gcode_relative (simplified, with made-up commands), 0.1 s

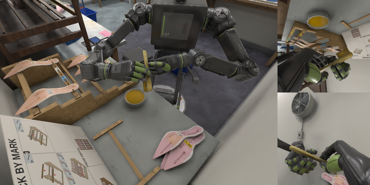R 509 -90 1032, -38 77 -52, 32 63 70, 3, tips 13 39 124, 21 55 125, 4 58 127, -10 40 66, -22 39 60. L 477 -87 1038, 59 -69 42, 17 62 77, 19, tips 10 -29 124, 21 -65 126, 4 -61 125, -12 -65 122, -28 -65 110. Base. Camera 924 -16 1387, -65 -16 -75, -23 97 -1

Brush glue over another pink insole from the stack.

T1 G91 G1 X0.0 Y0.0 Z0.0 A0.0 B0.0 C0.0 S0.0
T2 G91 G1 X0.0 Y0.0 Z0.0 A0.0 B0.0 C0.0 S4.3
T2 M100 (thumb) 1.0 -6.0 -1.0
T2 M100 (index) 0.0 1.0 -1.0
